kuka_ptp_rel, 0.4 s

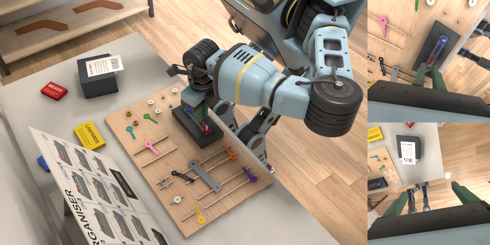R joints 161 48 -94 103 122 -108 59, 438 -249 339, 0 0 -100, 0 -100 0, 110. L joints 132 50 -99 125 95 -85 -1, 422 201 89, 0 0 -100, -97 -26 0, 17. Torso joints 332. Base. Camera 800 732 860, -33 -54 -78, -84 55 -3

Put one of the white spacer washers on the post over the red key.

R: PTP_REL {A1 0.03, A2 -0.03, A3 0.01, A4 0.03, A5 0.03, A6 0.00, A7 0.06}
L: PTP_REL {A1 -0.39, A2 3.73, A3 -0.13, A4 1.29, A5 -0.75, A6 -0.30, A7 -2.34}
L: GRIP(13.3)
